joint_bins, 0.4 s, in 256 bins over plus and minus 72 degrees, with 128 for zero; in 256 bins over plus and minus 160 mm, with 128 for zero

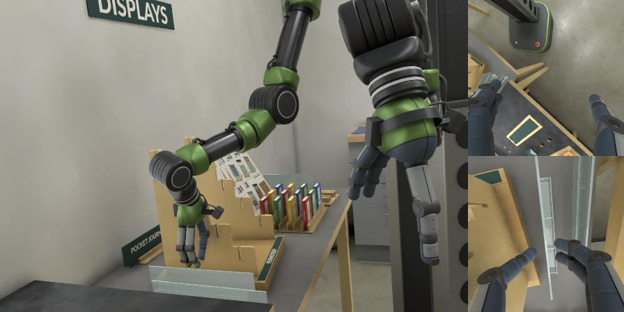R joints -27 21 57 -18 -111 -30, 491 -44 115, 2 4 -100, 56 82 4, 27, tips 0 -23 145, 12 21 147, -12 21 147. L joints 49 -6 129 -16 -103 -145, 281 463 325, 0 -26 -97, 0 97 -26, 126, tips 0 75 145, 12 -74 147, -12 -74 147. Torso joints 781. Base. Camera 559 921 504, -19 -97 -16, -97 21 -11

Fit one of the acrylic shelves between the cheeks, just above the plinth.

128 130 119 128 135 130 32 128 132 128 128 123 128 128 123 128 128 128 128 128 128 128 255 128 128 128 128 128 128 128 128 128 128 128 128 128
